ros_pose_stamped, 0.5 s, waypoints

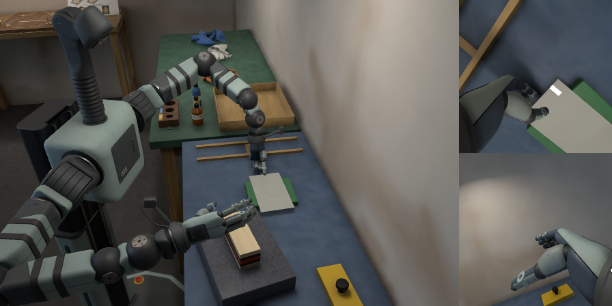R 504 -241 314, 36 92 -13, 87 -28 42, 81, tips 13 -10 103, 18 89 104, 3 90 105, -11 90 102. L 502 246 26, 32 -75 -58, 24 -53 82, 11, tips 13 -23 104, 13 -55 105, 5 -37 62, -8 -34 56. Base. Camera 663 -839 874, -21 80 -57, 97 23 -3
right_pose: {position: {x: 0.5038, y: -0.2409, z: 0.3142}, orientation: {x: -0.516, y: -0.547, z: -0.611, w: 0.246}}
right_gripper: {position: 0.0806}
right_thumb: {thumb_x: 0.0125, thumb_y: -0.0103, thumb_z: 0.1033}
right_index: {index_x: 0.0178, index_y: 0.0890, index_z: 0.1043}
right_middle: {middle_x: 0.0033, middle_y: 0.0896, middle_z: 0.1053}
right_ring: {ring_x: -0.0106, ring_y: 0.0899, ring_z: 0.1022}
left_pose: {position: {x: 0.5023, y: 0.2465, z: 0.0262}, orientation: {x: 0.869, y: 0.182, z: 0.090, w: 0.451}}
left_gripper: {position: 0.0107}
left_thumb: {thumb_x: 0.0126, thumb_y: -0.0227, thumb_z: 0.1044}
left_index: {index_x: 0.0126, index_y: -0.0554, index_z: 0.1054}
left_middle: {middle_x: 0.0047, middle_y: -0.0365, middle_z: 0.0621}
left_ring: {ring_x: -0.0084, ring_y: -0.0338, ring_z: 0.0557}
base: {forward: 0.0000, left: 0.0000, turn_left: 0.000}

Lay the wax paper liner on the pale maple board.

right_pose: {position: {x: 0.5038, y: -0.2409, z: 0.3141}, orientation: {x: -0.516, y: -0.548, z: -0.611, w: 0.245}}
left_pose: {position: {x: 0.5047, y: 0.2412, z: 0.0268}, orientation: {x: 0.869, y: 0.183, z: 0.090, w: 0.451}}
left_gripper: {position: 0.0093}
left_thumb: {thumb_x: 0.0127, thumb_y: -0.0246, thumb_z: 0.1044}
left_index: {index_x: 0.0125, index_y: -0.0536, index_z: 0.1055}
left_middle: {middle_x: 0.0045, middle_y: -0.0365, middle_z: 0.0620}
left_ring: {ring_x: -0.0084, ring_y: -0.0338, ring_z: 0.0558}
base: {forward: 0.0000, left: -0.0001, turn_left: 0.000}
